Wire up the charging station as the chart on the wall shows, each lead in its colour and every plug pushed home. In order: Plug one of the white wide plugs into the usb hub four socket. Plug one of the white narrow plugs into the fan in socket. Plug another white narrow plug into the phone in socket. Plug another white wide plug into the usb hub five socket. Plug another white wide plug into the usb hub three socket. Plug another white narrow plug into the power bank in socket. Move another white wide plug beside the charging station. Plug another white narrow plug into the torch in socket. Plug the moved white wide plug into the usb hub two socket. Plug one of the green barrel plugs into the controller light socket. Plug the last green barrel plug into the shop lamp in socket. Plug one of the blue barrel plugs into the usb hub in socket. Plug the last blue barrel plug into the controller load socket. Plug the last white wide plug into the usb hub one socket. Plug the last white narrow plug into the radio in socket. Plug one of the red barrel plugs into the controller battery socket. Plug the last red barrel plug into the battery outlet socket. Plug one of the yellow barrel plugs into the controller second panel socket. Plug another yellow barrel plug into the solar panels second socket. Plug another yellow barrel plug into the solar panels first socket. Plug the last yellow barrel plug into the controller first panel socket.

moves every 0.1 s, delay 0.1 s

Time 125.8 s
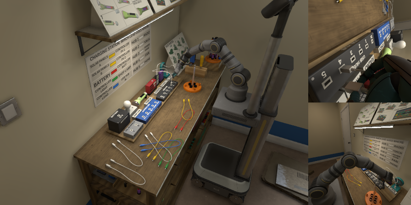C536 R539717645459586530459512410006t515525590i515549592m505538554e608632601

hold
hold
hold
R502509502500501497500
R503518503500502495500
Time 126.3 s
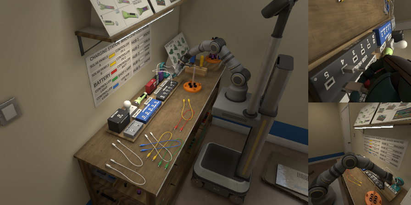C536 R539718645459586530459512410007t515525591i516550592m505538554e607633602

R503521502
R501516501
R500509500
hold
hold
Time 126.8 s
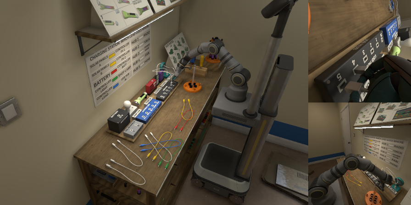C536 R540725646463588531458514410007t515525591i516550592m505538554e605636603

hold
hold
hold
hold
hold
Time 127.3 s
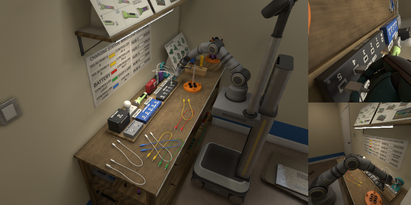C536 R540725646463588531458514410007t515525591i516550592m505539554e605636603

R500501500
R500502500499501500500
R499502500
R499502500
R498502500499500500500
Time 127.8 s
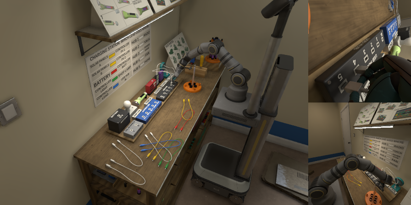C536 R540726646463588531457513411007t515525591i515550592m505539553e605637603

R498502500
R498502500
R499502500
R501503500
hold
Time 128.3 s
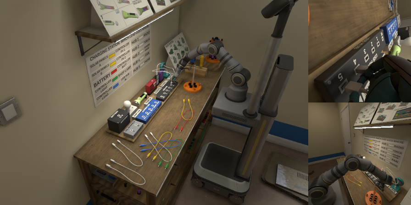C536 R539726645463588530457513411007t515525591i516550592m505539553e605638604

R502503501t500508497
Rt500510496i501492496
Rt500511495i501491495
Rt501512495i502490495
R500501500t501514494i502489494
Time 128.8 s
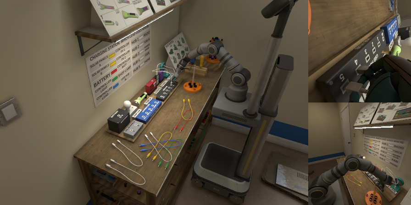C536 R540727645463588530457513411007t515525591i515550592m505538552e605638604

Rt501515493i502488493
R500502501t502521488i504483488
R501503501t503525484i504478484
R501505502
R500505502t505525484i503478484
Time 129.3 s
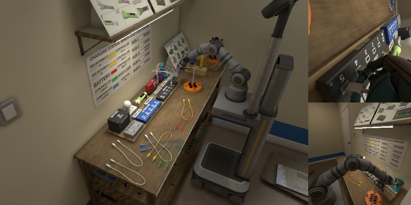C536 R540727645463588530457513411007t513525591i516549592m505539552e605638604

R500506502
R500507502t504526483i505478483
R500507502
hold
R500506502
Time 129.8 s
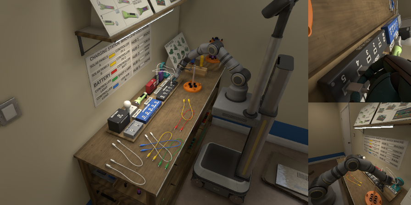C536 R540728645463588530457513411006t514526591i515550592m505539552e605638604

hold
hold
R500507503
R501509503
R501510503
R501511503
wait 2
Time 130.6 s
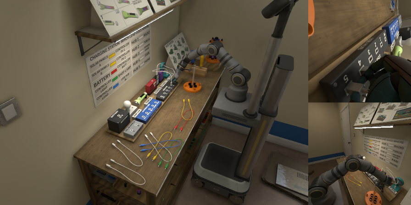C536 R540729645463588530457512410006t514526591i515550592m505539552e604639605

R501508504
R501509505
R501510505
hold
R502511505
hold
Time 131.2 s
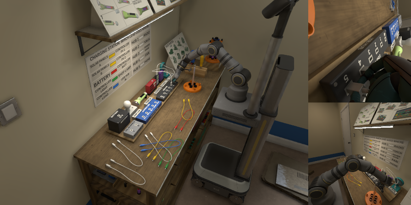C536 R540729645463588530457512410006t514526591i515550592m505539552e604639605

hold
R501507504
R501503503
R501501502
R501499502
R501498502
R501497502
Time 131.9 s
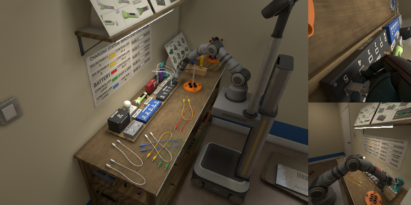C536 R540729645464588530457513411006t514526591i515550592m505539552e605639605

hold
Rt504526483i506477482
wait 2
R500500502t503524485i505478484
R500502502t502514493i503488492m500498504
R501502502t500501499i500501497m500499506
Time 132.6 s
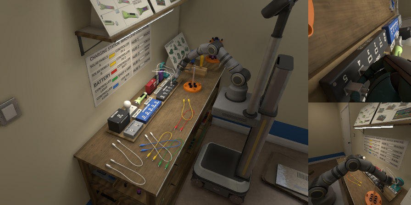C536 R540729645464588530457513411006t514526591i515550593m505539553e605638605

Rt500496499i499507499m500497508
R501502502t500496499i499507499m500499508
R501501502t500496499i499507500m500499506
R502497501t500498500i499505500m500499506
R503491499t500500501i499504500m500500505
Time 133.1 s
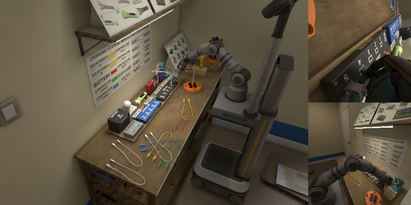C536 R540729646463588530457513411013t514522590i514556591m505537561e605638605

R505477497499500499500t500501500
R507464495497500498500i500500501
R507451495494501497500i500498501m500500499e508480486
R505441496491501496500i500497500
R505436497489502494500m500500498
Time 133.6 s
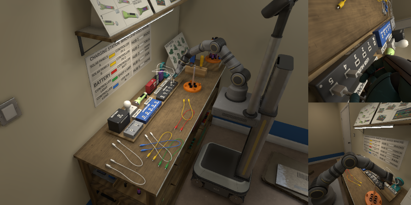C536 R543716644466590527457510410013t514522590i514558592m505537565e607633602

R506436497487504492500m500500498
R511444495487509491500
R515455494488513489500
R518468492490516488500
R519477491491517488500
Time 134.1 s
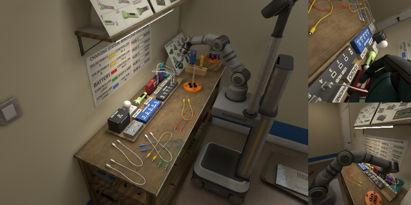C536 R547693642479597514448501415012t514523590i514557591m505537562e611627598

R520483490491518489500
R520485490490517489500
R519486491490517490500
R518487492491516491500
R515489493492514492500
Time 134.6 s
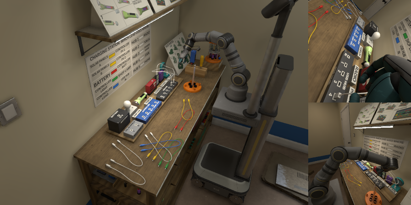C536 R556685637497600503428500431012t514523590i514557591m505537562e616622593

R512491494494511494500
R507494496
R504497498498503498500
hold
R500500501499500500500
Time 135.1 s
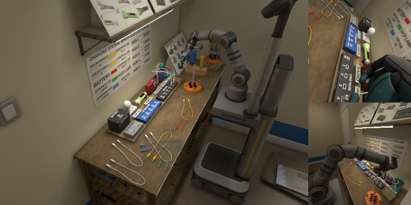C536 R560683635503600497420501440012t514523590i514557591m505537562e618619590

R500500501
hold
B500501500
B500506500
B500514500
